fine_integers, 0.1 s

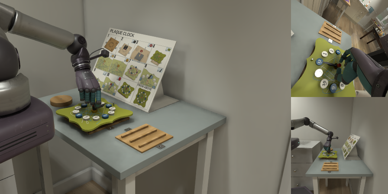R 463 114 55, 1 1 -100, -41 -91 -2, 11, tips 16 28 106, 18 63 108, 7 45 64, -10 43 57, -22 41 51. Base. Camera -263 -646 507, 75 55 -37, 59 -81 2
46321,11399,5523,-30548,6618,-118,1050,1584,2822,10597,1770,6284,10800,672,4459,6369,-1005,4257,5654,-2181,4107,5088,0,0,0

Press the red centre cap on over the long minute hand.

46325,11409,5516,-30545,6619,-120,1240,1784,2822,10697,1714,6600,10729,672,4459,6969,-1005,4057,6354,-2102,3967,5539,6,-17,-2
